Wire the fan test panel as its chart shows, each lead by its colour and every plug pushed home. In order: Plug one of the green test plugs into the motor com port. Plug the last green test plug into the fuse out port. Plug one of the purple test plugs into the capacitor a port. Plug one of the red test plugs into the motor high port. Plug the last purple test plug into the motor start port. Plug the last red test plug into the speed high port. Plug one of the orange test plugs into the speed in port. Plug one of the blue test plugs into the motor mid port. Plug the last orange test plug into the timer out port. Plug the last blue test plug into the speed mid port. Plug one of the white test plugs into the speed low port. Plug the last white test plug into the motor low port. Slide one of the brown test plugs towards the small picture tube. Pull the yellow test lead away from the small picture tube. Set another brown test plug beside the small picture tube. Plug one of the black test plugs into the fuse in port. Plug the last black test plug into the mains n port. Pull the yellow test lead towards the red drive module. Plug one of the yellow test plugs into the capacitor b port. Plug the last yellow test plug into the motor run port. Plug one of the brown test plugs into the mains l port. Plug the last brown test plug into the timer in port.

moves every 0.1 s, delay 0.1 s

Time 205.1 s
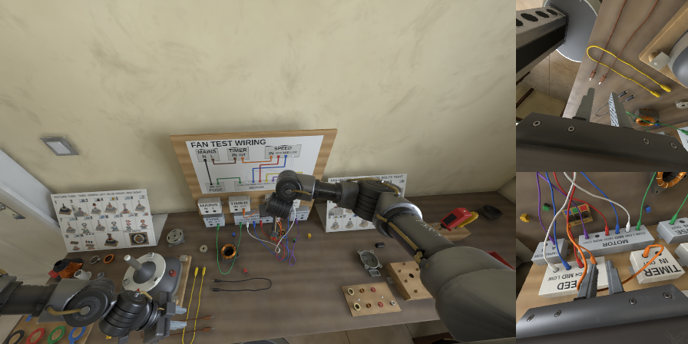C542 R513661366492587549401500484018e579593328 L438690279542590507469508595028e356590272

hold
R500497497498500499500e497493504
R500493494495500499500e495486507
R501488491492500498500e493478510
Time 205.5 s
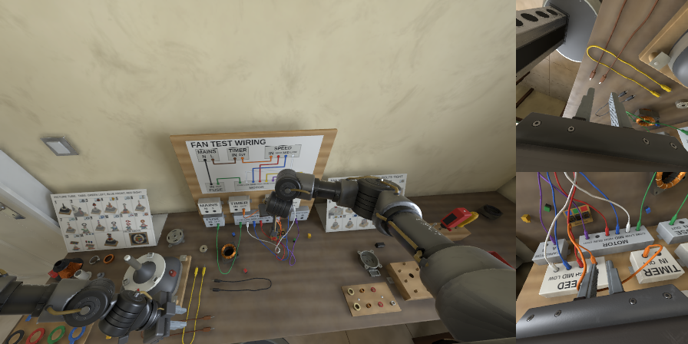C542 R513661366493587548401500484018e579592328 L438690279542590507469508595028e356590272

R501485488489500498500e491472511
R501483486487500497500e490469511
R501483485487500497500e490471509
R502483485487500497500e491471508
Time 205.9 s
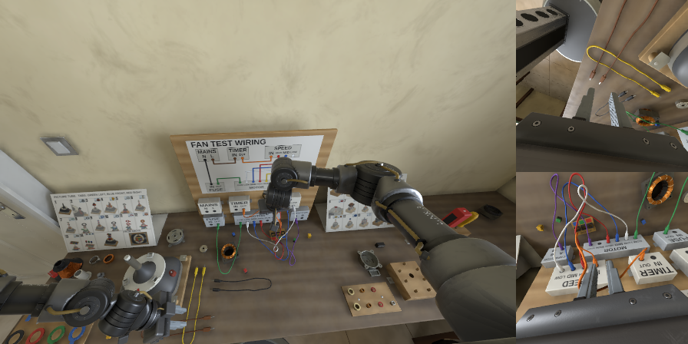C542 R513655361495594534401501484018e576582332 L438690279542590507469508595028e356590272

R502483486488500497500e493470507
R502486489490500498500e492473506
R501490492493500498500e493480504
R501494495496501499500e497488502
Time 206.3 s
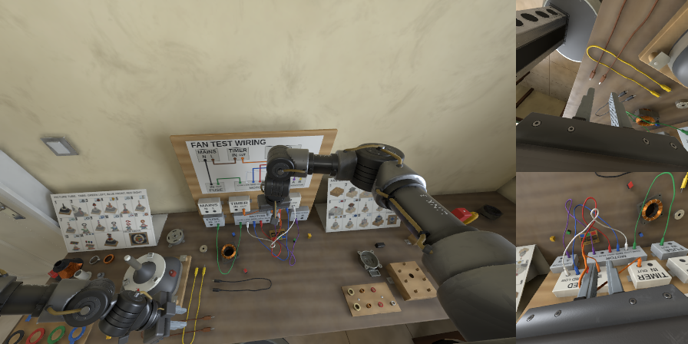C542 R514649355499598519401502484017e573570335 L438690279542590507469508595028e356590272

R502495498498501500500e499491501
R503496498499500500500
R504497498
hold
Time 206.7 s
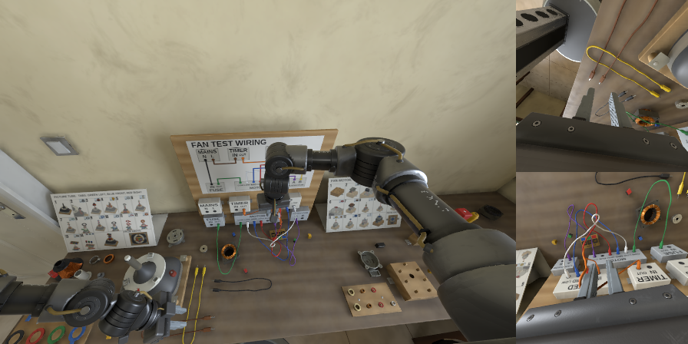C542 R514648354499599516401502484017e572567336 L438690279542590507469508595028e356590272

hold
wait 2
R500499500501496500500e498493501
R496502501501491499500e492487502
R490504501501484499500e489484502
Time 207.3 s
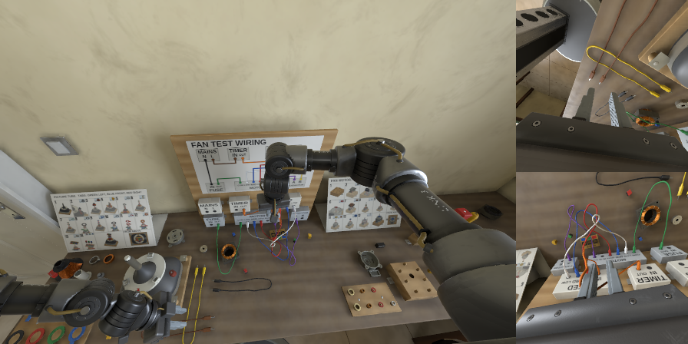C542 R514648354499599515402502482017e572566336 L438690279542590507469508595028e356590272

R486507500501478499500e488489501
R485509501501473498500e487494501
R486510501501471498500
R488508500500470498500
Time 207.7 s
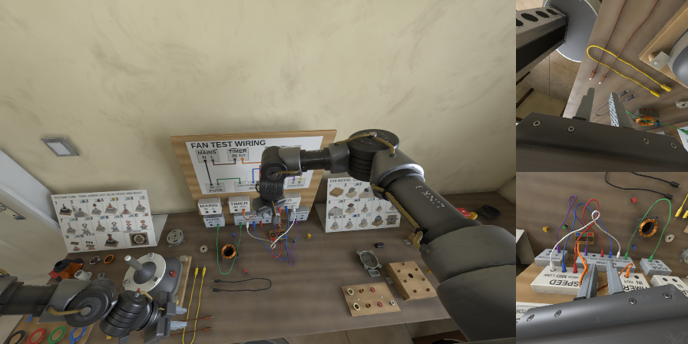C542 R509651355497599516409504460018e566562337 L438691280542590507469507595028e356591273

R490505499500470498500
R492505498501470498500
R493504498501469498500
R494504498501469498500
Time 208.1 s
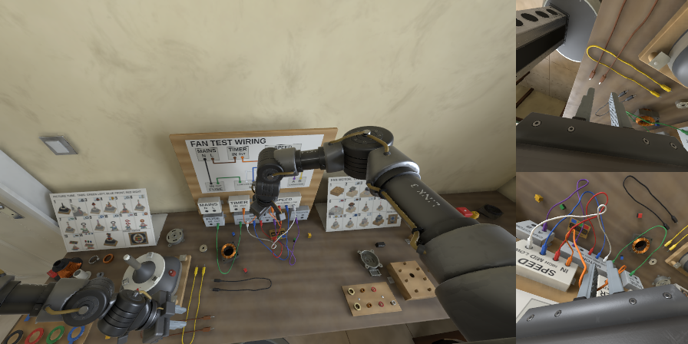C542 R504653355494599514438507422018e564561337 L438689279542590507469508595028e356590272

R494504498501469498500
R495503498501470498500
R496502497502470498500
R496502497502470499500
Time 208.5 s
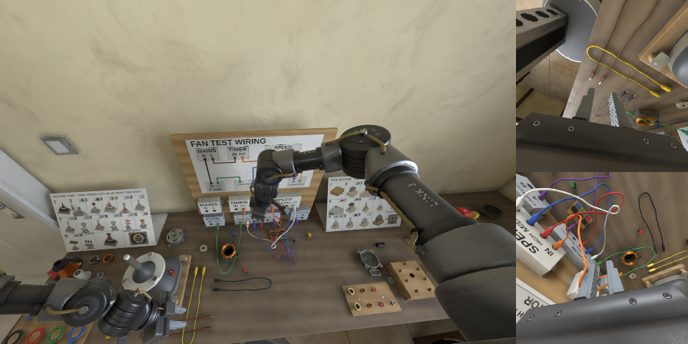C542 R502655354491599512477509403018e562560337 L438689279542590507469508595028e356590272

R496501497502472499500
R497501498501478499500
R498501498501484499500
R499501499500490500500
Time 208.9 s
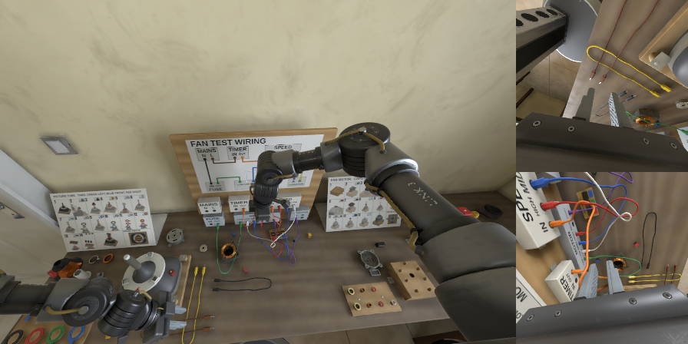C542 R500655353488599510515512402018e562559337 L438689279542590507469508595028e356590272

R500500500500495500500
hold
hold
hold
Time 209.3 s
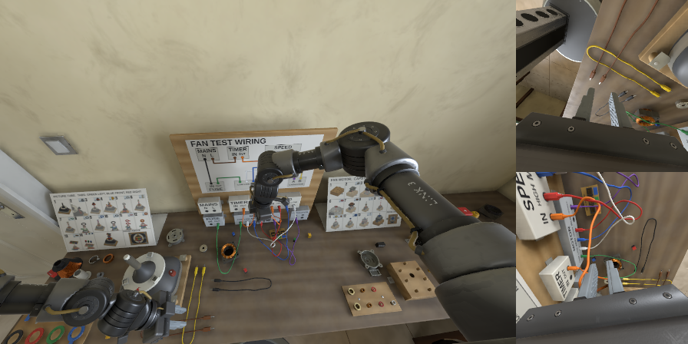C542 R500655353488599509524512404018e562558337 L438689279542590507469508595028e356590272

R498500499498499504533
R497501497495497509500
R495501496491495515500
R494501495488494520500e535515497
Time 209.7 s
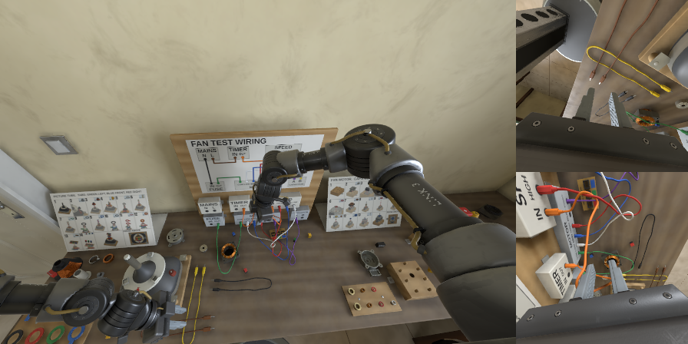C542 R499656352480598504526510404033e565560337 L438689280542590507469508595028e356590272

R493500495486493524500
R493499495487493525500
R493499495488493525500
R493498495489494524500
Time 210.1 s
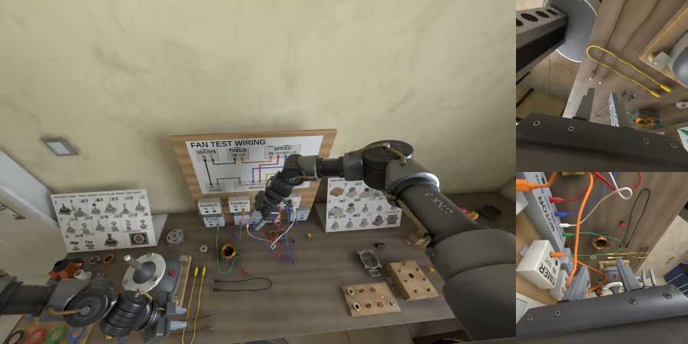C542 R496657350451585484533502406050e579569335 L438690279542590507469508595028e356590272

R494498497491495520500
R496498498494497515500
R498498499496498509500
R499500498498499504500
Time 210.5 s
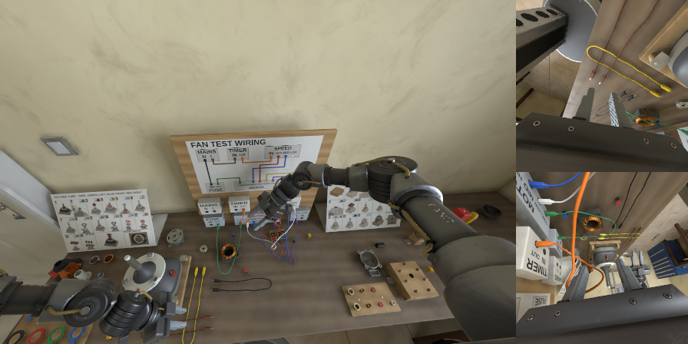C542 R494656349433569472539500408050e585578332 L438690279542590507469508595028e356590272

hold
hold
hold
hold
R499498501497504499467
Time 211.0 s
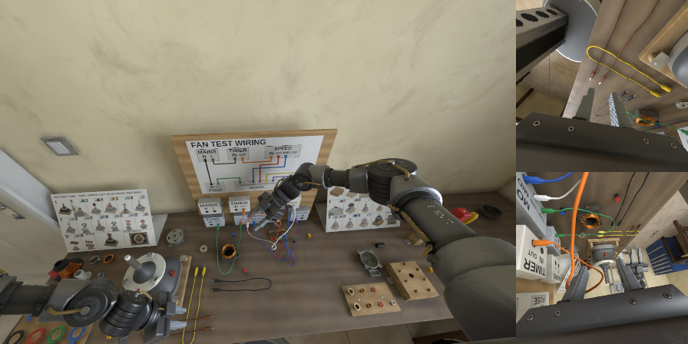C542 R494656349431566471539500408050e586579331 L438690279542590507469508595028e356590272

R497495502492509498500
R494491503487515497500
R492488504483519497500
R491486504480521496500
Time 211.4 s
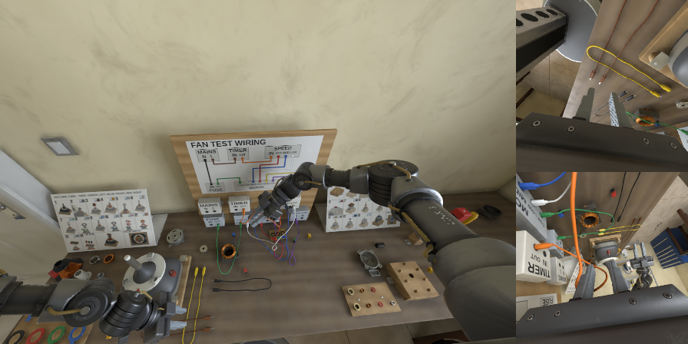C542 R493654349429565472528490405019e586581331 L438690279542590507469508595028e356590272

R491486504479522496500
R491486505479522497500
R491486505479521497500e504505497
R491485504478521497500
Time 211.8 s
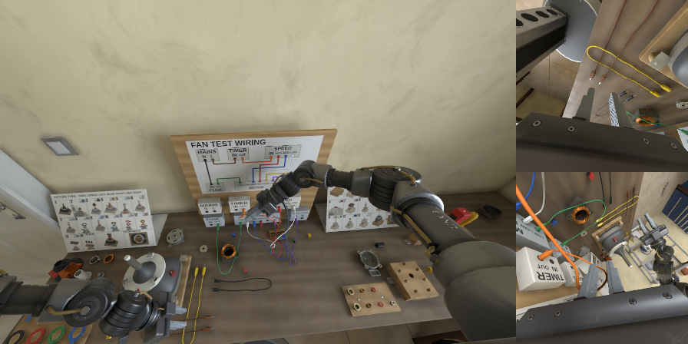C542 R489649351425561477498462408017e588584329 L438690279542590507469508595028e356590272

R491484505478521498500
R491485504477520498500
R491485504477520498500
R491484504476520499500
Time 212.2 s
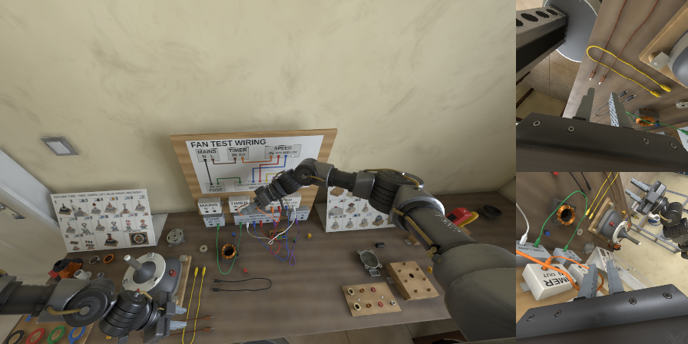C542 R485643353420557481471436429018e589586328 L438690279542590507469508595028e356590272

R491483505476519499500
R491483505476518500500
R491483505476518500500
R491484504476518500500e500506497
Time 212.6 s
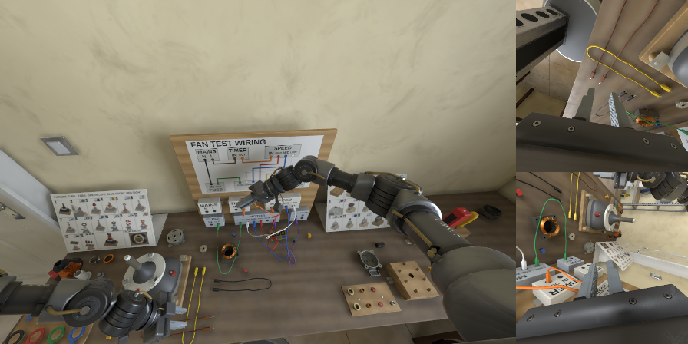C542 R481636355416553484455418464018e589590327 L438690279542590507469508595028e356590272

R491482504476518500500
R491483504477516501500
R492485503478514501500
R494489503484510501500
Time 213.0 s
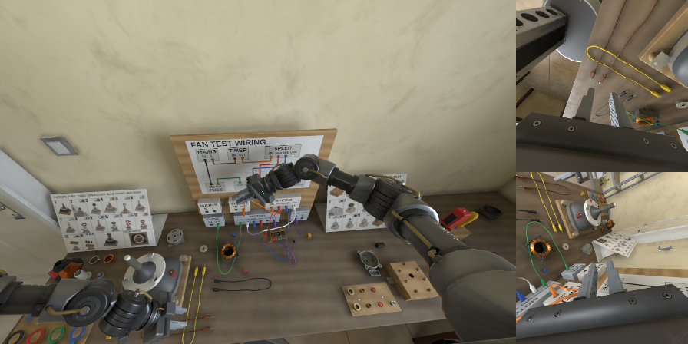C542 R478629357413548489451413505018e588593326 L438690279542590507469508595028e356590272

R497493501491506500500
R499494499
R500493498
R500492498
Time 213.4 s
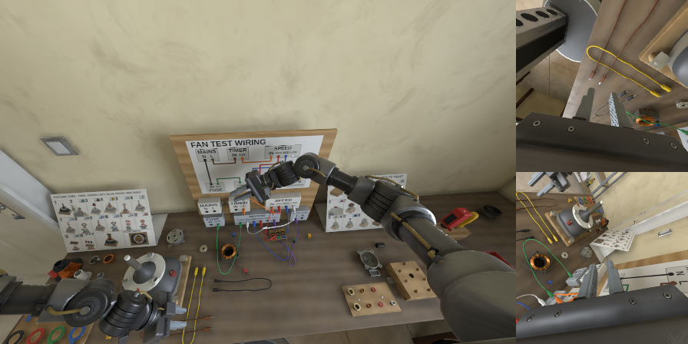C542 R477626357412546490453415524018e587594325 L438690279542590507469508595028e356590272

R500492498
R500491498
R502494498
hold
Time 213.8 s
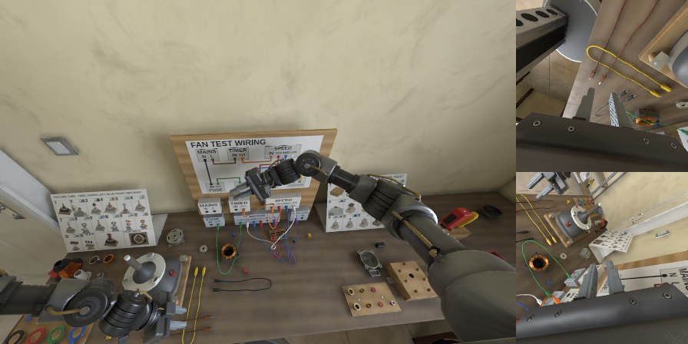C542 R477623357411545490454414523017e588593326 L438690279542590507469508595028e356590272

hold
hold
hold
hold
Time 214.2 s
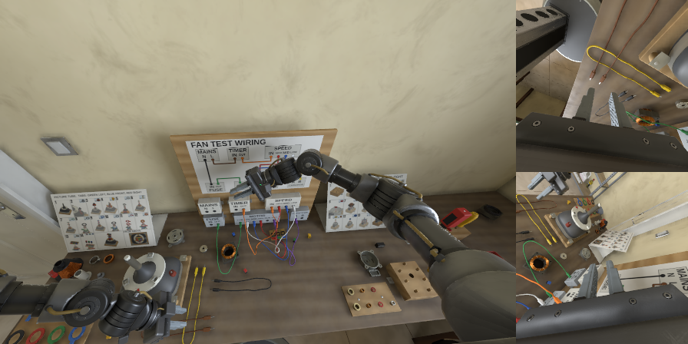C542 R477622357412546490453415523017e588593326 L438690279542590507469508595028e356590272

hold
hold
hold
hold
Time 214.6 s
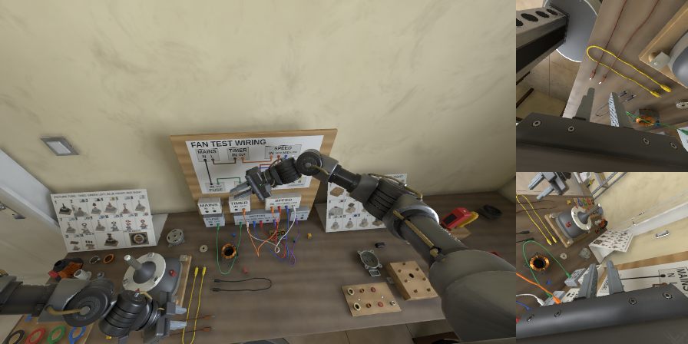C542 R477622357412546490453415523017e589593326 L438690279542590507469508595028e356590272

hold
hold
hold
hold
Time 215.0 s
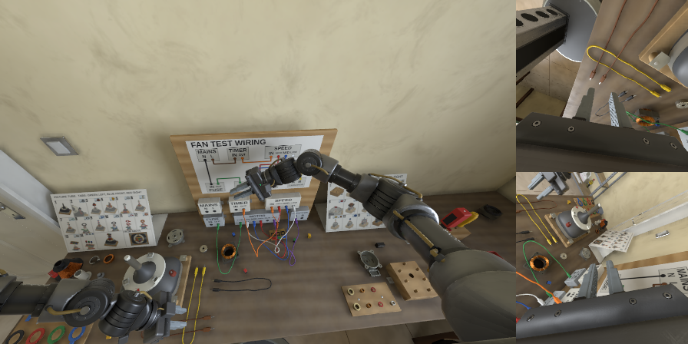C542 R477622357412546490453415523017e589593326 L438690279542590507469508595028e356590272

hold
hold
hold
hold
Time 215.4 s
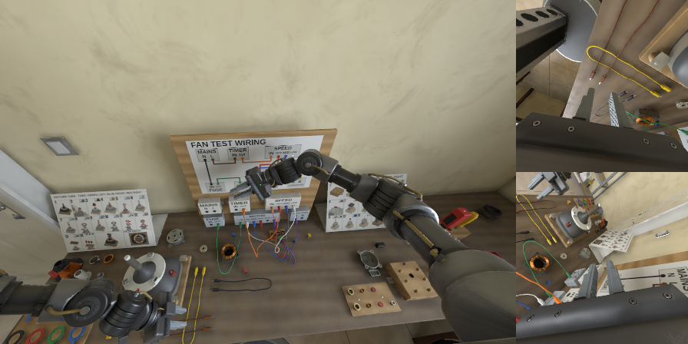C542 R477622357412546490453415523017e588593326 L438690279542590507469508595028e356590272

hold
hold
hold
hold
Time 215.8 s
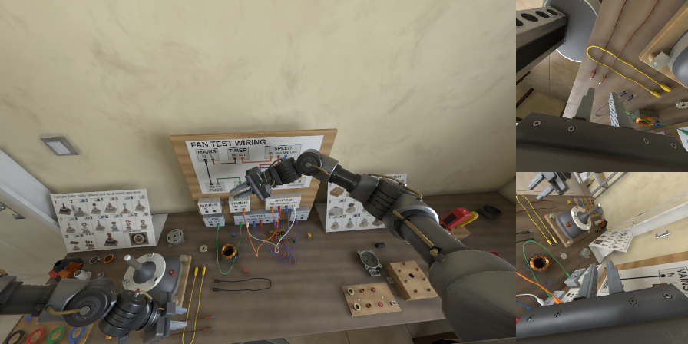C542 R477622357412546490453415523017e589593326 L438690279542590507469508595028e356590272

hold
hold
hold
hold
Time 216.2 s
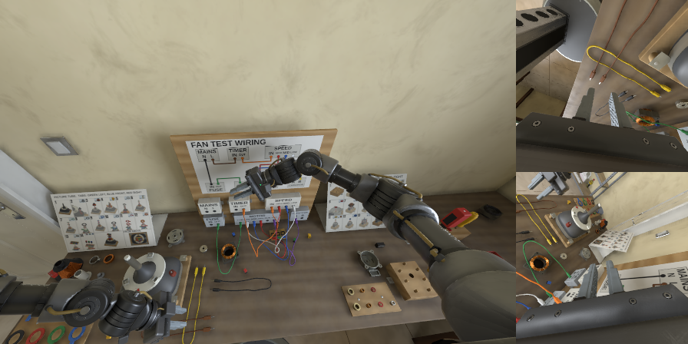C542 R477622357412546490453415523017e589593326 L438690279542590507469508595028e356590272

hold
hold
R508500497501500499511 L506504498501503499500
R518502494504499497500 L512509496502506498500
R533503491507498493500 L520515492504510496500
